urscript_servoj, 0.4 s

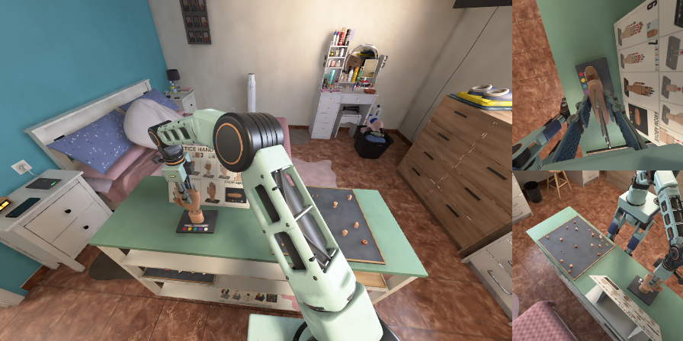R joints -35 47 22 68 -18 67 -36, 458 451 1008, 2 0 -100, 100 7 2, 31. Torso joints 397. Base. Camera 5 142 1543, 76 6 -65, 8 -100 0
servoj([-0.6098, 0.8278, 0.3803, 1.1879, -0.3220, 1.1636, -0.6368])
rq_move(198)
set_torso([0.397])
set_base([0.000, 0.000, 0.0000])

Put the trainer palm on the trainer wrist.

servoj([-0.6251, 0.7870, 0.3634, 1.2655, -0.3517, 1.0908, -0.5973])
rq_move(255)
set_base([0.000, 0.000, 0.0001])
